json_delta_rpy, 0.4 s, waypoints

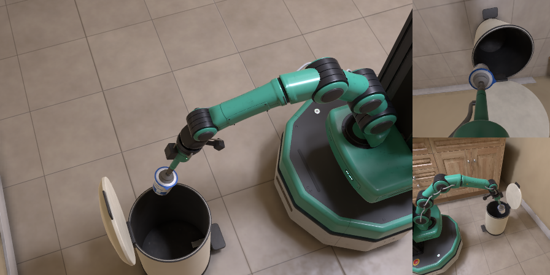R 679 -36 462, 40 -3 -92, 6 100 0, 0. Camera 779 581 1823, -16 -45 -88, -94 33 0

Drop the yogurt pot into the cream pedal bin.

{"arm": {"position": {"x": 12.4, "y": 65.3, "z": -65.7}, "rotation": {"roll": 0.2, "pitch": 1.1, "yaw": 6.4}}}
